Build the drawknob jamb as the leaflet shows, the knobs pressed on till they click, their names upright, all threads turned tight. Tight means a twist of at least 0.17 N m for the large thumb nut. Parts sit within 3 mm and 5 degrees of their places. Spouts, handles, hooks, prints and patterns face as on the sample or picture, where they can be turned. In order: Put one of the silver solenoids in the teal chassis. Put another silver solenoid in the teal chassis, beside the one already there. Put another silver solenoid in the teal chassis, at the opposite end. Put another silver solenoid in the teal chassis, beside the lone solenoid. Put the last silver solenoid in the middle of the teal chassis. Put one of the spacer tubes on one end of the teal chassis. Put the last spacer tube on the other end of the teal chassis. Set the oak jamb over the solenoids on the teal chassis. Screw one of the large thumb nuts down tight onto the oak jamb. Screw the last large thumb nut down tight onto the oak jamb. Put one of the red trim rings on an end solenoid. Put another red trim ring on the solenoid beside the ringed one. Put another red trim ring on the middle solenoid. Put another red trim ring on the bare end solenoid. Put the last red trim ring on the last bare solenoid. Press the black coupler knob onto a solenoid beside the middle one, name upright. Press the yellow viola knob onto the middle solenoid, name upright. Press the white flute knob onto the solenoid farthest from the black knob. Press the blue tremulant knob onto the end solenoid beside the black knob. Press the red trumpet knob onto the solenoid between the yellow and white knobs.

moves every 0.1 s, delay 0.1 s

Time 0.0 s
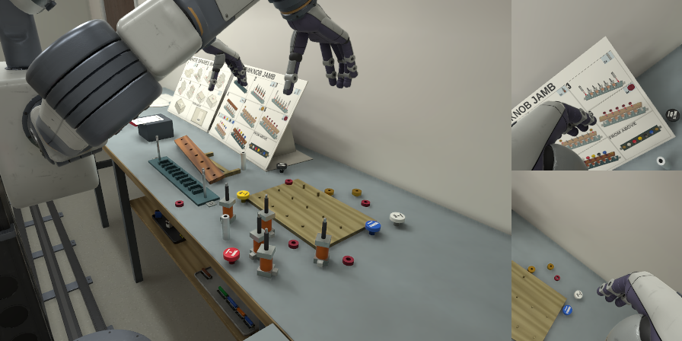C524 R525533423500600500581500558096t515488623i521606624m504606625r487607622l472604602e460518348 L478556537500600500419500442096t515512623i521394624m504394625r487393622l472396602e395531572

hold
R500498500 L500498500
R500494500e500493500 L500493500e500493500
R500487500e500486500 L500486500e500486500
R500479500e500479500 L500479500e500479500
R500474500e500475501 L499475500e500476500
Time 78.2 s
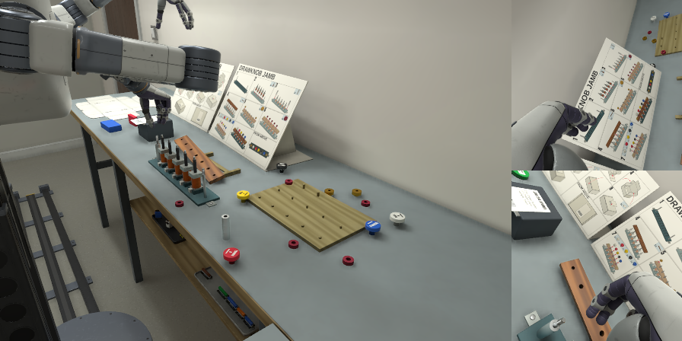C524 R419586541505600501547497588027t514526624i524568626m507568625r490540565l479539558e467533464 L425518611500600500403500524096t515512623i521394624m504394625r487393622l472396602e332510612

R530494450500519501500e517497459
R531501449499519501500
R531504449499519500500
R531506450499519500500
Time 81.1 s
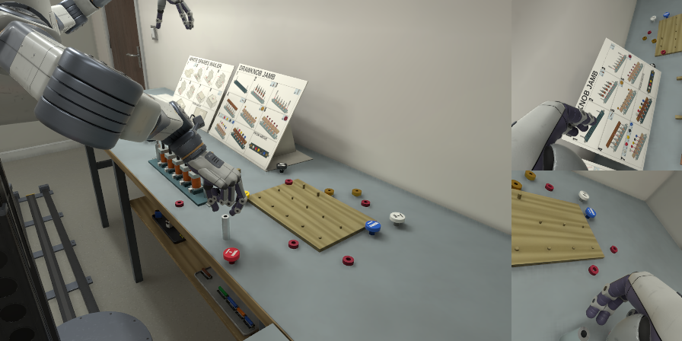C524 R481605436500600500597500475027t514526624i524568626m507568625r490540566l479539559e450525365 L425518611500600500403500524096t515512623i521394624m504394625r487393622l472396602e332510612

R500516501
R500514500500501499500
R500511500
R500507500
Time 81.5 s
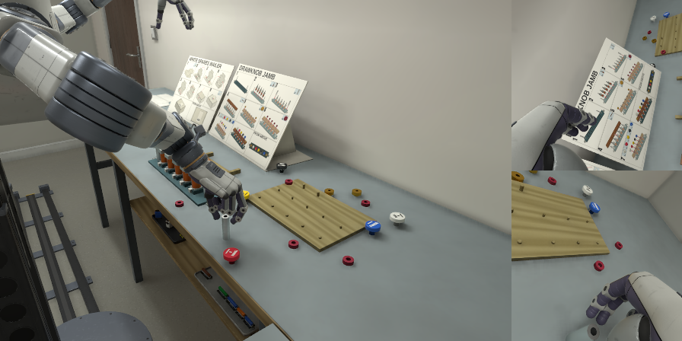C524 R481611436501600500597499474027t514526624i524568626m507568625r490540566l479539559e452528367 L425518611500600500403500524096t515512623i521394624m504394625r487393622l472396602e332510612

hold
hold
hold
R499500500500499500500t501505500i500494500m500495500
hold
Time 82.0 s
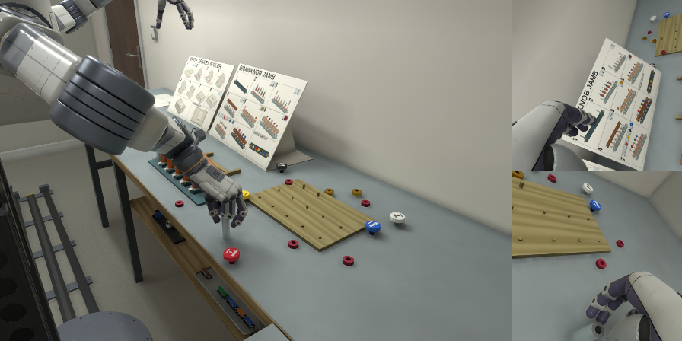C524 R481612436501600500597499474027t514526624i524568626m507568625r490540566l479539559e452528367 L425518611500600500403500524096t515512623i521394624m504394625r487393622l472396602e332510612

R499500499t501505500i500494500m500495500
Rt500504500i500494500m500495500
Rt500504500m500495500
Rt500504500
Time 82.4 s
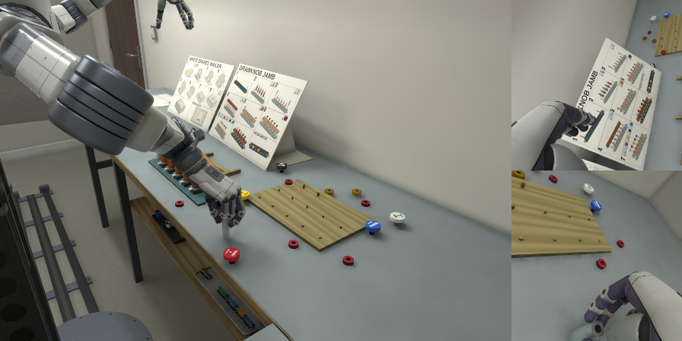C524 R481612436501600500597499475015t515531624i524561626m507562625r490540566l479539559e452528367 L425518611500600500403500524096t515512623i521394624m504394625r487393622l472396602e332510612

Rt500504499i499498499m499498499
Rt501509497i499496498m499497498r500500497l500501498
Rt501513495i499494497m499495497l501500497
Rt501512496i499494498r500500497l501501497
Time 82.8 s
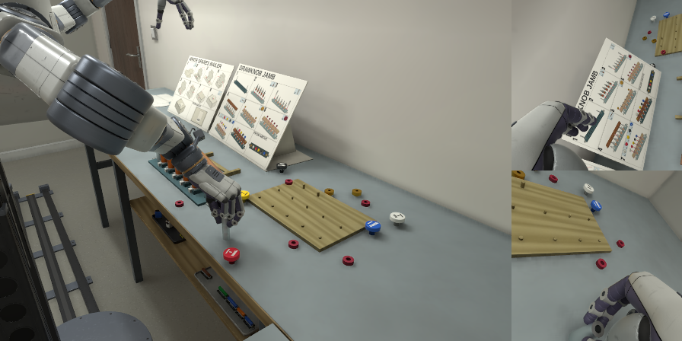C524 R481612436501600500597499475011t515533624i524559625m506560625r490540566l479539559e452528367 L425518611500600500403500524096t515512623i521394624m504394625r487393622l472396602e332510612

Ri499493498m500494497r500500497l501501498
R500496500r500500497l501501498
R500489501m500494498l500500498
R497481507500499500500t502511497r500500497l500500498
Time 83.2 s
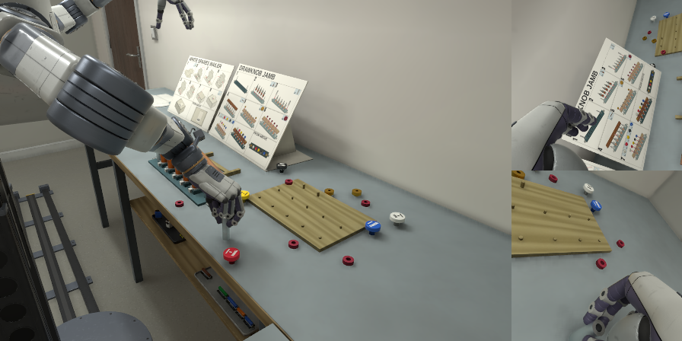C524 R481612436501600500597499475009t515534624i524558625m506559625r490540561l479540555e452528367 L425518611500600500403500524096t515512623i521394624m504394625r487393622l472396602e332510612

R492476519500498500500
R487473532500497500500r500501497l500501498
R483472542500495500500
R481471548500494500500e529503537
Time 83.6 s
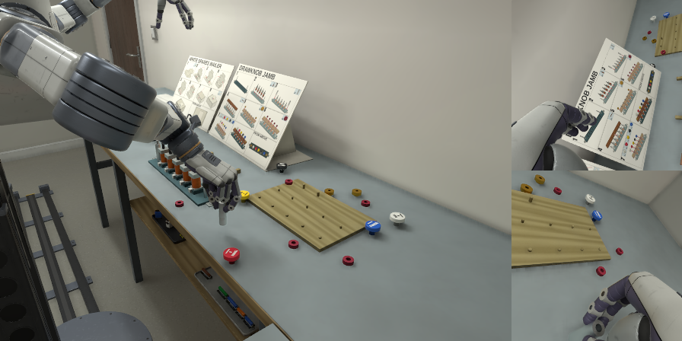C524 R479604442501600500597499477009t515534624i524557625m506559625r490540559l479540553e454527369 L425518611500600500403500524096t515512623i521394624m504394625r487393622l472396602e332510612

R480471550500494500500r499501498l500501499
R480472551500495500500
R479473551500495500500
R480476550500495500500
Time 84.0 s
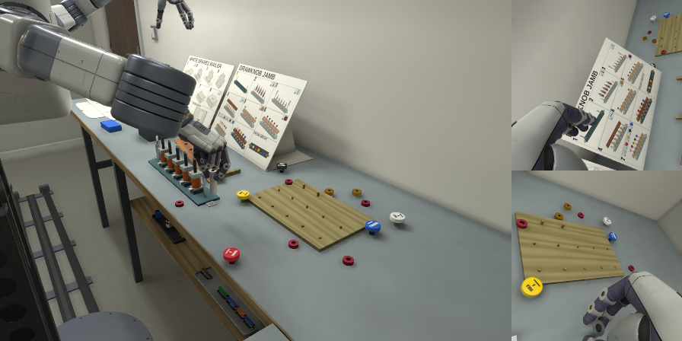C524 R471593461501600500599499485009t515534624i524557625m506559625r490542556l478542551e465529385 L425518611500600500403500524096t515512623i521394624m504394625r487393622l472396602e332509612

R482479546500495500500e520501555
R485488537500496501500e514499546
R489499525e508502531
R494506513e502507517
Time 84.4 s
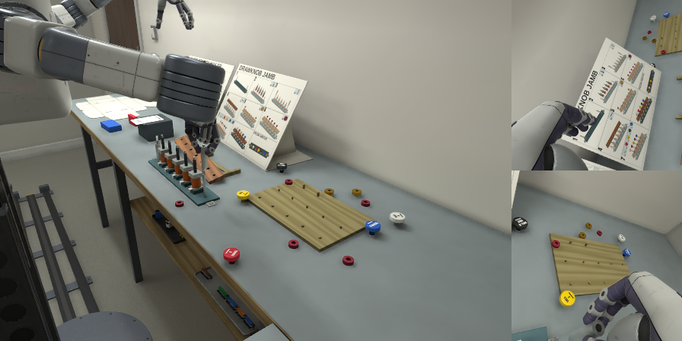C524 R464584478501600500600499491009t515534624i524557625m506559625r490542556l478542551e474530406 L425518611500600500403500524096t515512623i521394624m504394625r487393622l472396602e332510612

hold
hold
hold
R500500500
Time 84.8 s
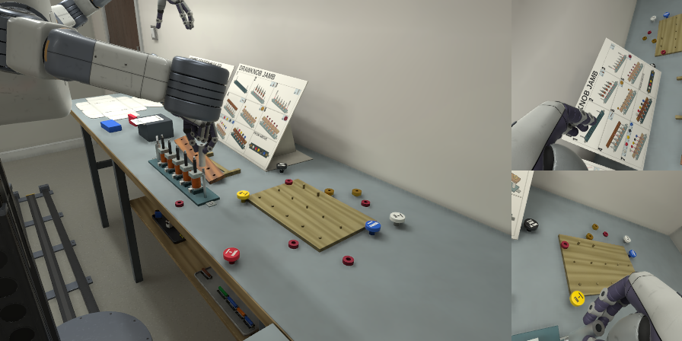C524 R463586482500600500600500491009t515534624i524557625m506559625r490542556l478542551e474532410 L425518611500600500403500524096t515512623i521394624m504394625r487393622l472396602e332510612

hold
R500503500500500499500
R500505500500500498500
R499507500499500497500
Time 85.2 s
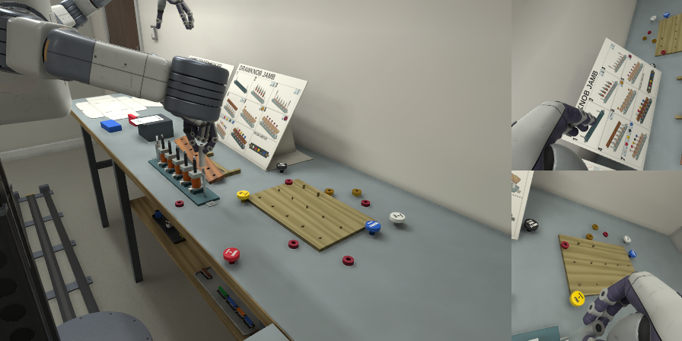C524 R463586482501600500600499491009t515534624i524557625m506559625r490542556l478542551e474532410 L425518611500600500403500524096t515512623i521394624m504394625r487393622l472396602e332510612

R499507501
R500508501
R500507500
hold
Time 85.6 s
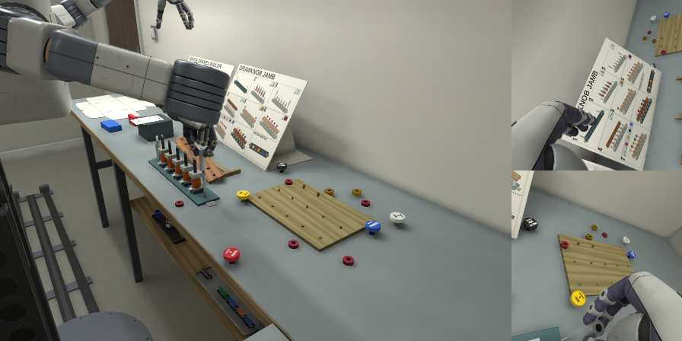C524 R463589482503600499600497491009t515534624i524557625m506559625r490542556l478542551e474534411 L425518611500600500403500524096t515512623i521394624m504394625r487393622l472396602e332510612

hold
R500500500
hold
hold
R500509501
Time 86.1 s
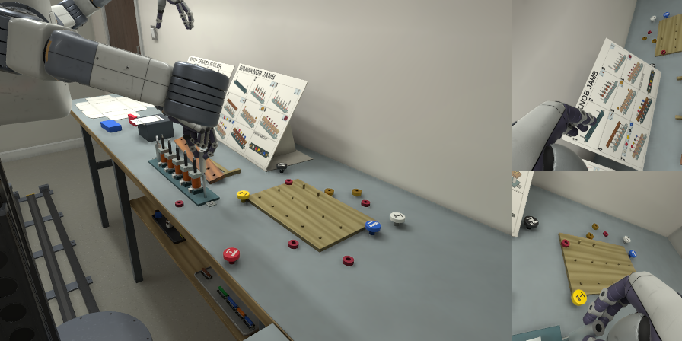C524 R463590482503600499600497491009t515534624i524557625m506559625r490542556l478542551e474535411 L425518611500600500403500524096t515512623i521394624m504394625r487393622l472396602e332510612

R500518500
R500529500e497512501
R500534500500500499500e497513502
R501535501
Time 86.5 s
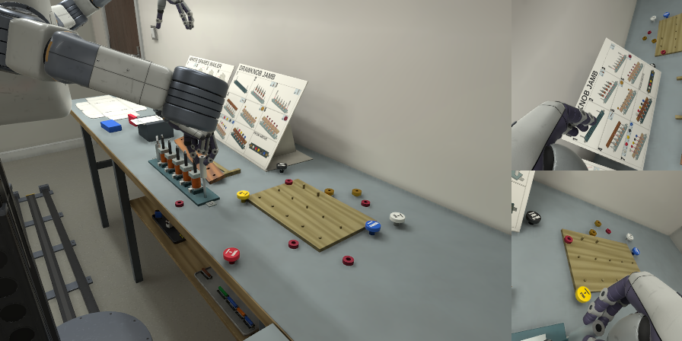C524 R463596482503600499600497491009t515534624i524557625m506559625r490542556l478542551e473537411 L425518611500600500403500524096t515512623i521394624m504394625r487393622l472396602e332510612

R500532500
R500525500
R500517500t503512497i498493498r500501499
R500509500
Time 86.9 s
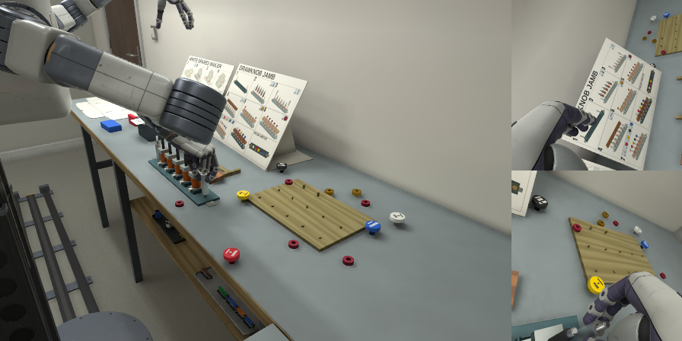C524 R463608482504600499600496491009t515534624i524557625m506559625r490542556l478542551e471543412 L425518611500600500403500524096t515512623i521394624m504394625r487393622l472396602e332510612

hold
hold
R500500500500499500500t502509497i499495498m500496498
Rt501503499i500498499m500499499
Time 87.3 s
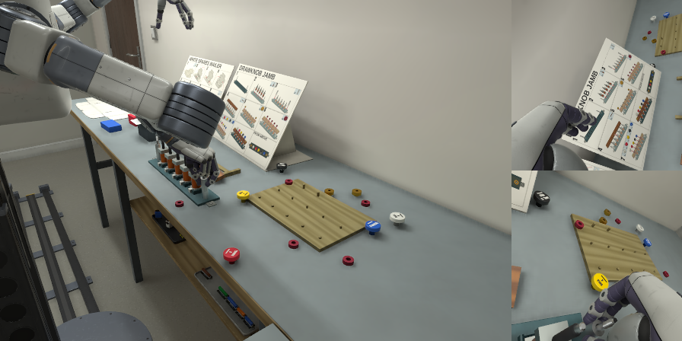C524 R463611482504600499600496492009t515534624i524558626m506559625r490543556l478542551e471544412 L425518611500600500403500524096t515512623i521394624m504394625r487393622l472396602e332510612

R501501500500499500500t500499500i500501500m500501500
Rt500497500i500503500m500503500
Rt500495500i500505500m500505500
Rt500492500i500510500m500508500r500499504l501498502
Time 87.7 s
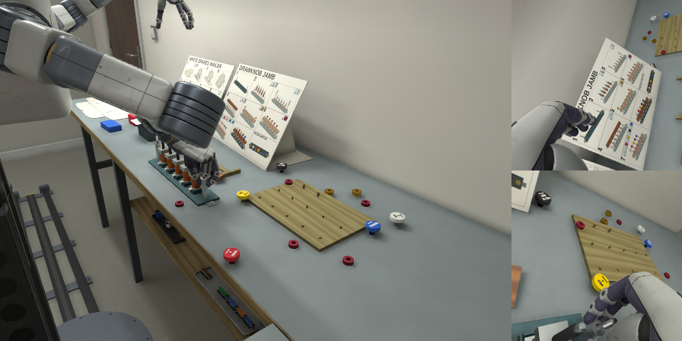C524 R463611482504600499600496493013t515532624i524560625m506561625r490543556l478542551e471544412 L425518611500600500403500524096t515512623i521394624m504394625r487393622l472396602e332510612

Rt500495500i500507500m500506500r500499503l501497503
Rm500503500r500498507l500498505
hold
R500494500t500489500i500511500m500511500l500500503
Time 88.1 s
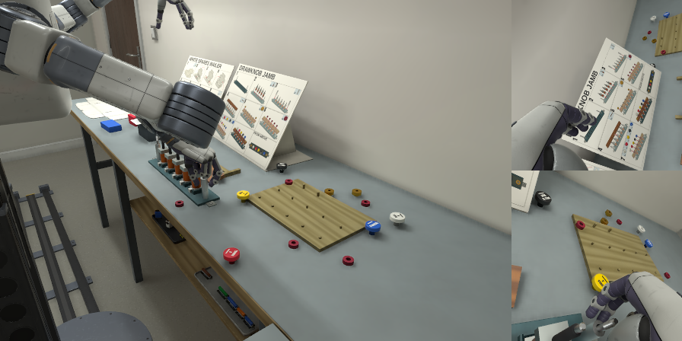C524 R463611482504600499600496493026t515526624i524567625m506568625r490541561l478539555e471544412 L425518611500600500403500524096t515512623i521394624m504394625r487393622l472396602e332510612

R500483500t500480500i500520500m500520500r500500502e503491500
R500469501r500500502l501500502e506484499
R500458501r500500502e507479500
R497453509500498500500m500503500r500500502l501500502e508479507
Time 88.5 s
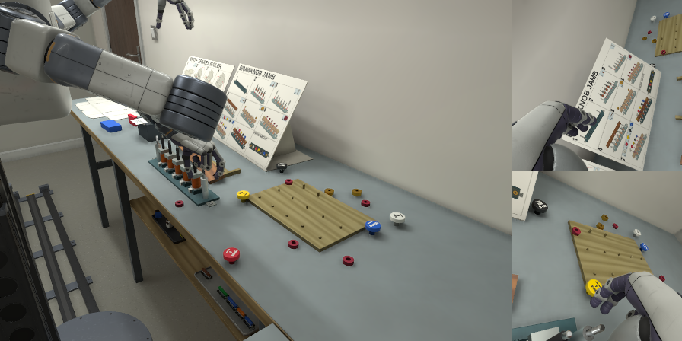C524 R463603482504600500600496493062t515509624i524586626m506586625r490540564l479539558e472541412 L425518611500600500403500524096t515512623i521394624m504394625r487393622l472396602e332510612

R494454521500496499500e509480522
R490463536500493498500l500500501e510481538
R488478548501490497500e506486550
R486492555501488497500
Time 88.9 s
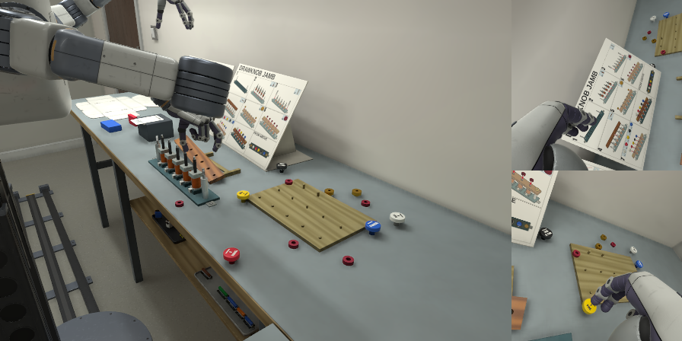C524 R461587491506600500600494499066t515506624i524587625m506587625r490540566l479539559e475533419 L425518611500600500403500524096t515512623i521394624m504394625r487393622l472396602e332510612

R485502557501487496500
R485508557501488496500
R486511555502488496500e491504547
R486513555502488497500e489503544
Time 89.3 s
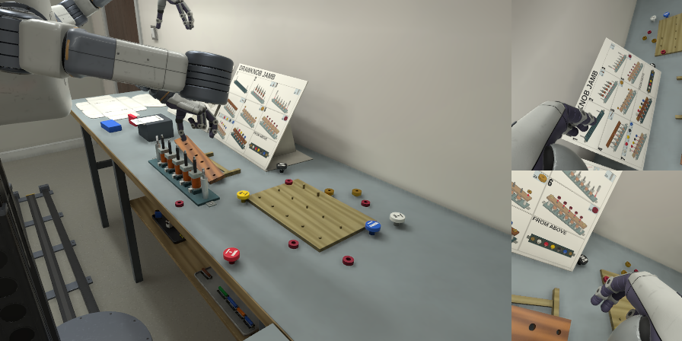C524 R455588516511599503598488517066t515506624i524587625m506587625r490540566l479539559e474534444 L425518611500600500403500524096t515512623i521394624m504394625r487393622l472396602e332510612

R487515555502487497500e487503541
R486520554502487497500e485508538
R487524552503487497500e483510535
R488530546503488497500e483513529
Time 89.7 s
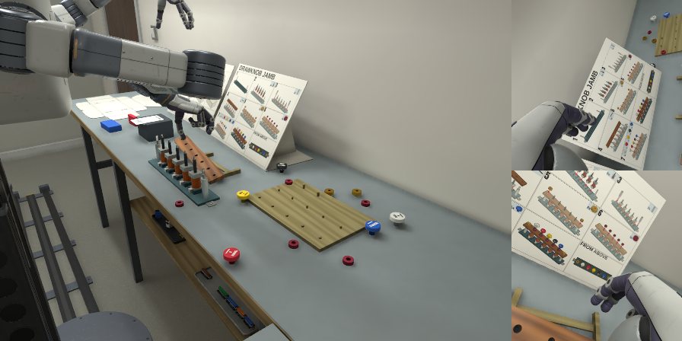C524 R451594535514599507594484531066t515506624i524587625m506587625r490540566l479539559e470535456 L425518611500600500403500524096t515512623i521394624m504394625r487393622l472396602e332509612

R490535539503488497500e483516523
R493538527503490498500e486518515
R496537515502494499500e489519507
R499527505e493514502
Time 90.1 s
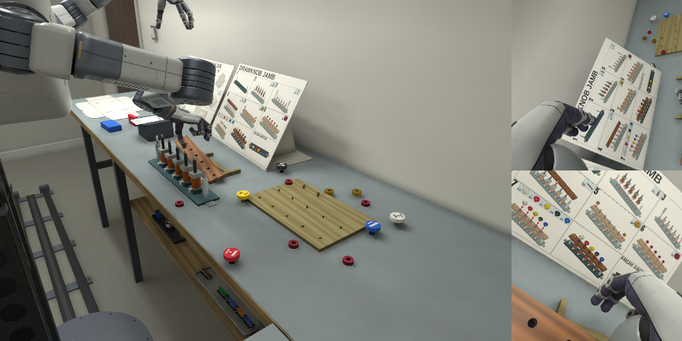C524 R447607549516598512588480544066t515506624i524587625m506587625r490540566l479539559e464540466 L425518611500600500403500524096t515512623i521394624m504394625r487393622l472396602e332510612

R500514500
R500504499
hold
hold
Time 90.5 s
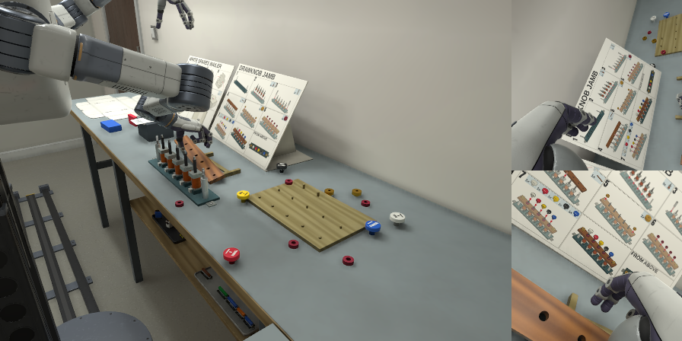C524 R447612550516598512587480544066t515506624i524587625m506587625r490540566l479539559e462544467 L425518611500600500403500524096t515512623i521394624m504394625r487393622l472396602e332509612

R500505500
R501510500
R500514500
R500514500
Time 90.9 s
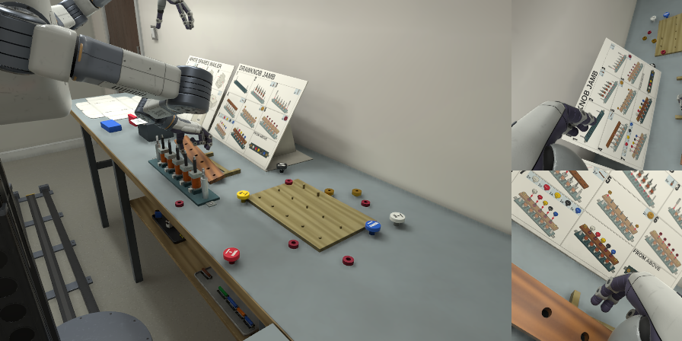C524 R447615550516598512587480544066t515506624i524587625m506587625r490540566l479539559e461545467 L425518611500600500403500524096t515512623i521394624m504394625r487393622l472396602e332510612

R500513500
R501511499
hold
R500502500
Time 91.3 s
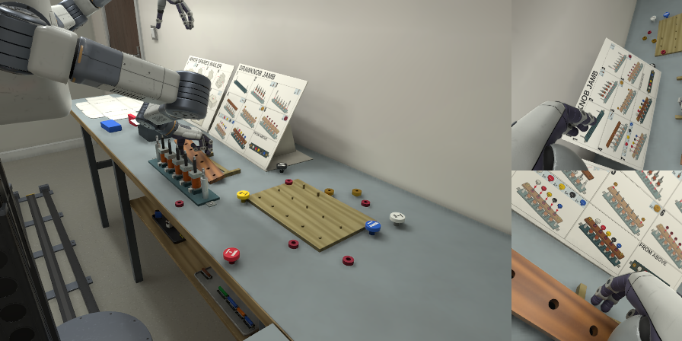C524 R447620549516598512587480544066t515506624i524587625m506587625r490540566l479539559e460548467 L425518611500600500403500524096t515512623i521394624m504394625r487393622l472396602e332510612

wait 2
R500500500500499500500t500513500i499488500m500488500
hold
Rt500512500i500488500m500488500
R500499500t501504500i500501500m500500499
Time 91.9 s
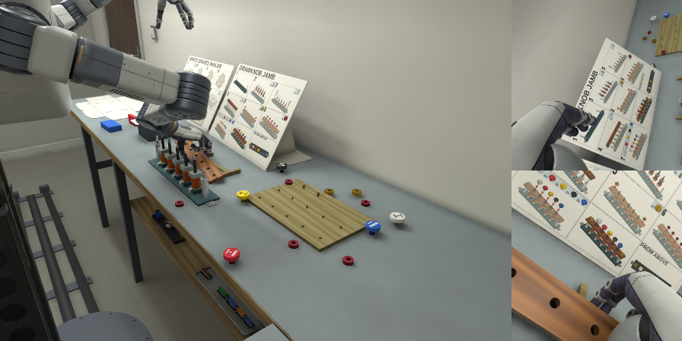C524 R447620550516598513587480545051t514514624i524579626m506579625r490540566l479539559e460548466 L425518611500600500403500524096t515512623i521394624m504394625r487393622l472396602e332510612

Rt502517498i499496499m500496498r500500498l500501498
Rt503529494i499490498m500490497r500500497l501500497
Rt502530493i499486498m500487497l501501497
Rt502531492i499482497m500483496r500500497l501501498
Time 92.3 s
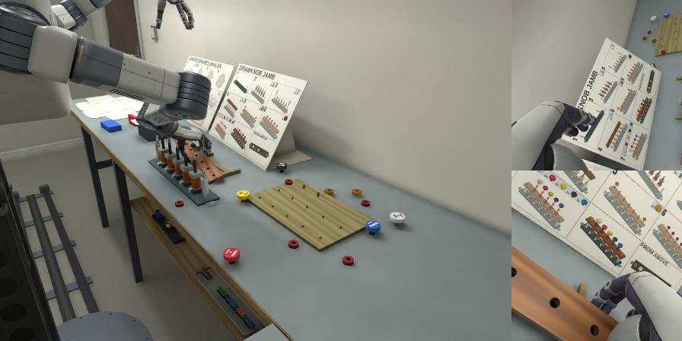C524 R447620550516598513587480545049t515516624i523580625m506580625r490540564l479540558e460548466 L425518611500600500403500524096t515512623i521394624m504394625r487393622l472396602e332510612

Ri498481497m499482496r500500497l501500498
R500499500500499500500l500500498
Rr500500497l500500498
hold
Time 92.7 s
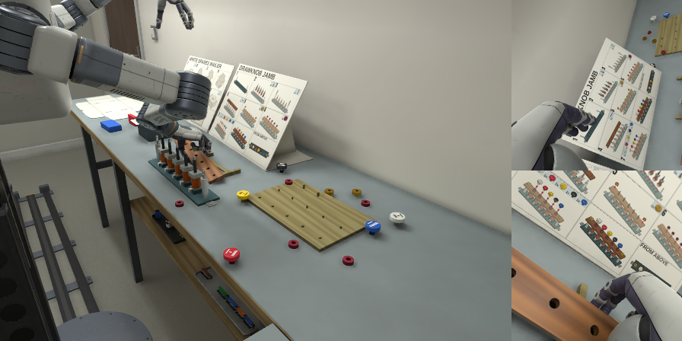C524 R447620550516598513587480545048t515516625i523578626m506578625r490540561l479540555e460548466 L425518611500600500403500524096t515512623i521394624m504394625r487393622l472396602e332510612

R500496500t502533491i499484497m500484496r500501497l500501498
R500489500e503492502
R500477500e506486502
R499466500r500501498l500501498e508481501
